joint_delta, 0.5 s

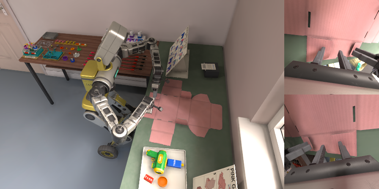R joints 80 50 -89 121 88 -62 73, 369 -81 794, 3 43 -90, -6 -90 -43, 43. L joints 88 40 -99 115 94 -57 68, 377 39 794, -2 -43 -90, -6 -90 43, 43. Torso joints 283. Base. Camera 529 -945 1942, -17 64 -75, 98 20 -5

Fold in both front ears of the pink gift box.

R609457505496564362555499 L606456505495556371550499 T498 B500500500
